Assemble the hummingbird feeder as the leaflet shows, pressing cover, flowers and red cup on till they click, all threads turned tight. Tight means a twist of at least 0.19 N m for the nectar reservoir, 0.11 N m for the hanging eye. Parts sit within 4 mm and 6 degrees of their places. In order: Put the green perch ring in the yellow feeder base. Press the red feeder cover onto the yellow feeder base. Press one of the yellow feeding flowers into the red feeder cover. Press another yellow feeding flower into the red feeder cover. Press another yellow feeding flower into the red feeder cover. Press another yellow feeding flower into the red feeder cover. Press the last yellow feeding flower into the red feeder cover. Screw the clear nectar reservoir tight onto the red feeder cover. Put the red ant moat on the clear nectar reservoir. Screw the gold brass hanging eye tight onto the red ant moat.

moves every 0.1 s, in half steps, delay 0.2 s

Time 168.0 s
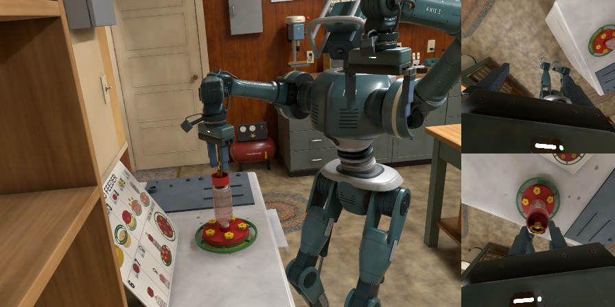C520 R486607506500600500427500569040e486559581 L575557447500600499432501574110e641523476

R500500500500436500500
R500502500502476501500
hold
R500500500
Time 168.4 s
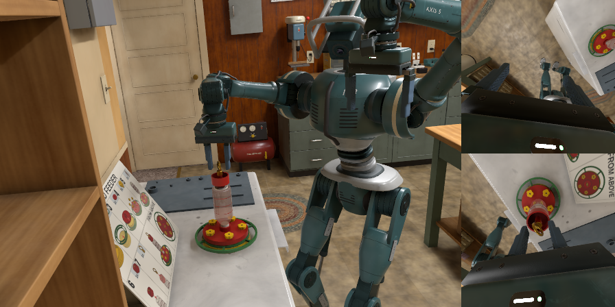C520 R486607506500600500401500517040e486560581 L575557447500600499432501574110e641523476

R500500500500502500460
R500500500
hold
hold
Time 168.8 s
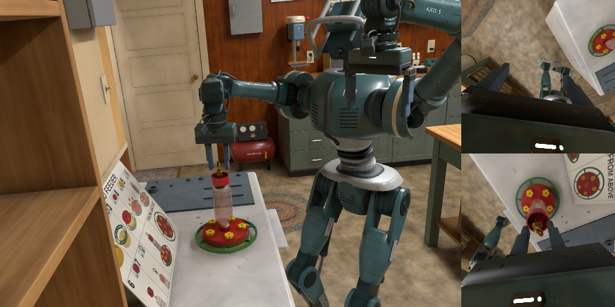C520 R486607506500600500401500516027e486560581 L575557447500600499432501574110e641523476

hold
hold
hold
hold
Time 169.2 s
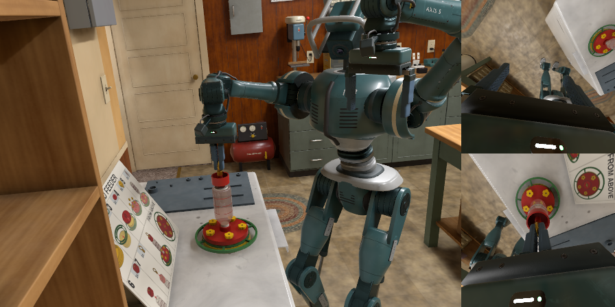C520 R486607506500600500401500516005e486560581 L575557447500600499432501574110e641523476

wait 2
R500502500
R500504500500506500500
R500506500500544500500
R500506500500584500500
R500506500500602500500
R500506500500606500500e503490503
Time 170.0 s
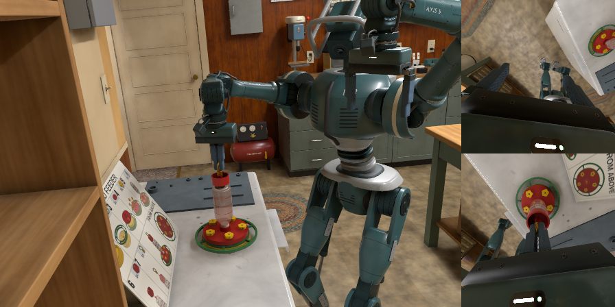C520 R486607506500600500405500530004e486560581 L575557447500600499432501574110e641523476

R500506500500606500500
R498506499500606500500
R498506499500608500500
R500506500500608500500
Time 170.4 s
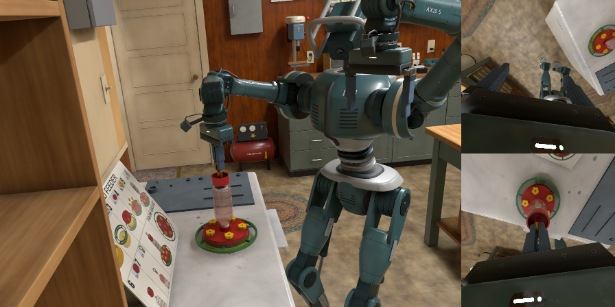C520 R486607506500600500453500588004e487558581 L575557447500600499432501574110e641523476

R500506500500606500500e503486503
R498506499500606500500
R498506499500608500500
R498506499500608500500
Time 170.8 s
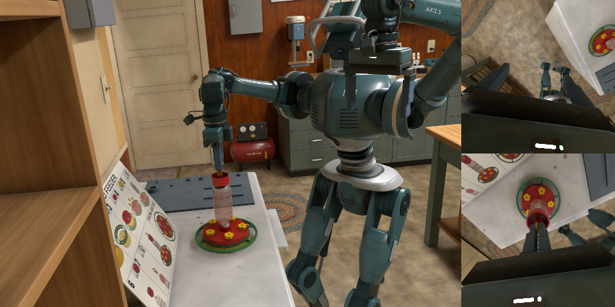C520 R486607506500600500530500595004e487556581 L575557447500600499432501574110e641523476

R500506500500606500500
R500506500500606500500
R500506500500606500500e507484501
R498506499500606500500
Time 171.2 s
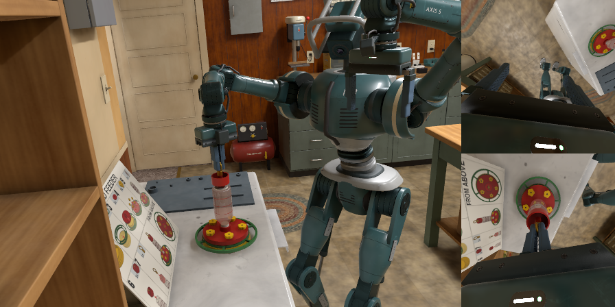C520 R486607505500600500593500536004e488553581 L575557447500600499432501574110e641523476

R500506500500606500500
R499506502500608500500
R500506500500608500500
R500506500500606500500
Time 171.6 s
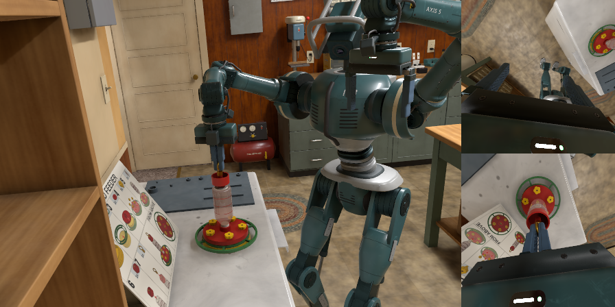C520 R486607505500600500595500468004e490551581 L575557447500600499432501574110e641523476

R500506500500606500500e510480501
R500506500500606500500
R500506500500606500500
R500506500498606499500
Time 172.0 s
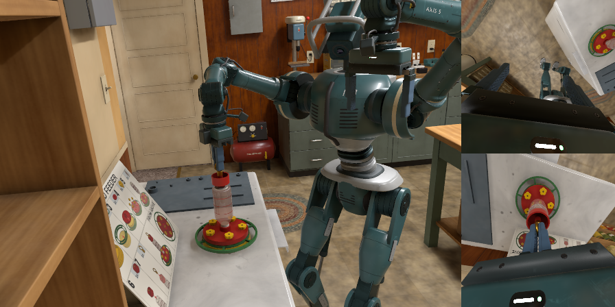C520 R486607506500600500534500406004e492546580 L575557447500600499432501574110e641523476

R502506501500606500500
R502506501500608500500
R501506498500608500500
R501504498500600497500e515480495
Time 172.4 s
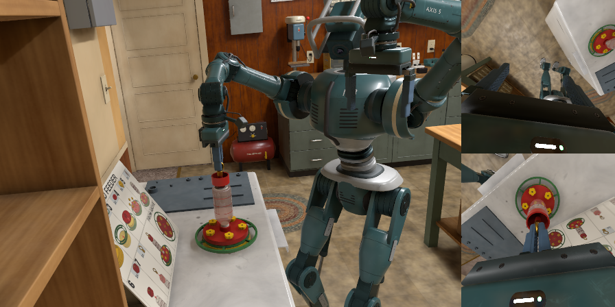C520 R486607506500600500466500406004e493544580 L575557447500600499432501574110e641523476

R500502500498562499500
R503500500500522500536
hold
hold
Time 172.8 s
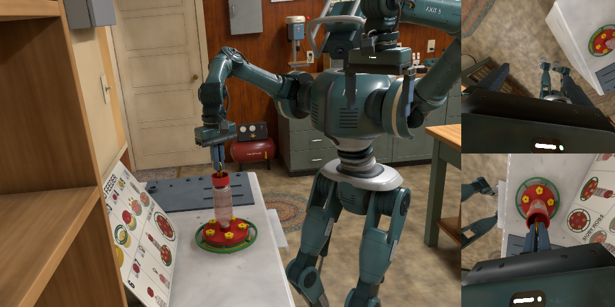C520 R486607506500600500415500447004e496540580 L575557447500600499432501574110e641523476

hold
hold
hold
R498500499500492500500
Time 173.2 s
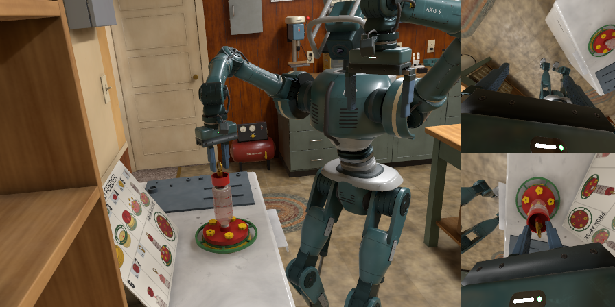C520 R486607506500600500414500449039e496540579 L575557447500600499432501574110e641523476

R498500499500456500500
R499500502500418500500
R500500503500398500500
R500500500500394500500
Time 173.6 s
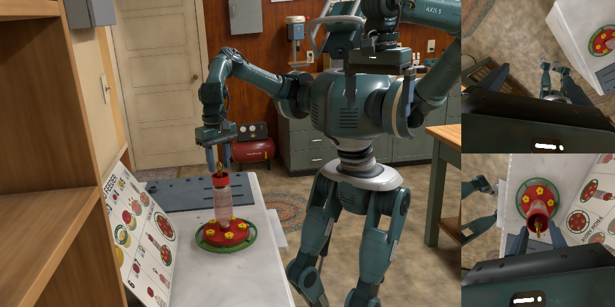C520 R486607506500600500422500437040e495541580 L575557447500600499432501574110e641523476

R500500500500394500500
R500500500500396500500
R500502500500396500500
R500500500499394502500
